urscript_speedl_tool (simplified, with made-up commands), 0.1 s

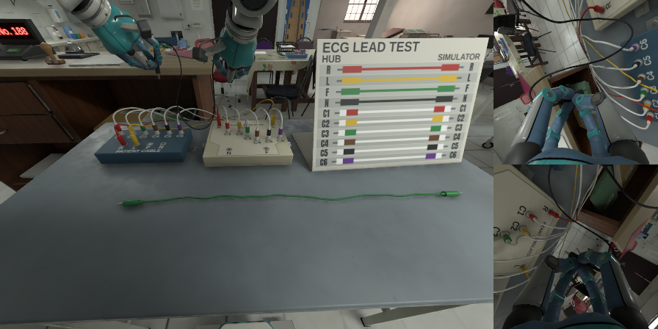R -41 106 472, -24 72 65, 19 -62 76, 1, tips 0 -4 120, 14 0 121, 0 10 121, -4 0 122. L -239 85 484, 22 73 65, 42 53 -74, 1, tips 0 2 120, 12 0 122, 0 -13 121, -6 0 122. Base. Head -2 41. Camera 1148, 0 66 75, 100 0 0

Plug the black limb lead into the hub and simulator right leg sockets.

right: speedl(in_tool([-0.024, -0.203, -0.108, -0.18, 0.14, 0.32]), a=5)
right: rq_move(255)
right: set_thumb([0.000, -0.050, 0.060])
right: set_index([0.060, 0.000, 0.090])
right: set_middle([0.000, 0.060, 0.090])
right: set_ring([-0.060, 0.000, 0.100])
left: speedl(in_tool([-0.085, 0.192, -0.067, 0.21, 0.18, -0.29]), a=5)
left: rq_move(255)
left: set_thumb([0.000, 0.017, 0.027])
left: set_index([0.018, 0.000, 0.039])
left: set_middle([0.000, -0.019, 0.039])
left: set_ring([-0.018, 0.000, 0.048])
set_base([0.000, 0.000, 0.00])
set_head([0.00, 0.00])
